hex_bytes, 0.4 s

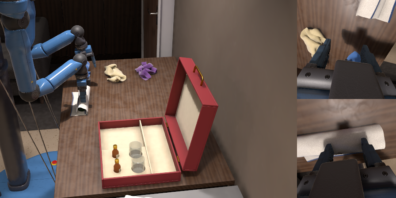R -346 1105 1780, 0 100 0, 12 0 -99, 66. L -345 1029 2002, 20 98 3, -97 20 -12, 70. Base. Camera 1172, 1 53 85, 100 -1 0

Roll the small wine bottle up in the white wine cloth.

6DB7FE8048008008004C1800800800800800800411800800800
